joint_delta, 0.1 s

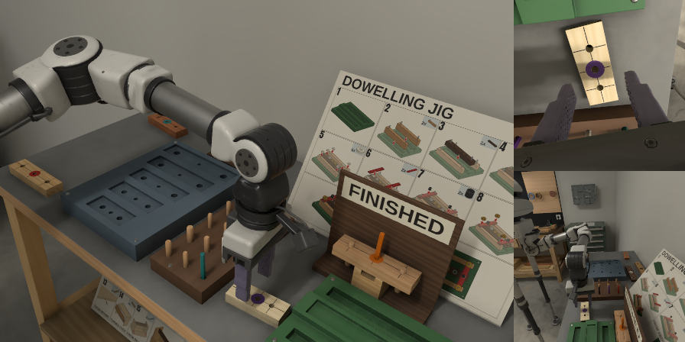R joints 3 106 92 97 74 86 -9, 561 -413 30, -1 1 -100, -100 0 1, 52. Torso joints 580. Base. Camera 93 -679 571, 73 43 -54, 53 -84 5

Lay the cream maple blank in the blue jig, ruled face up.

R515493511489509495501500 B500500500
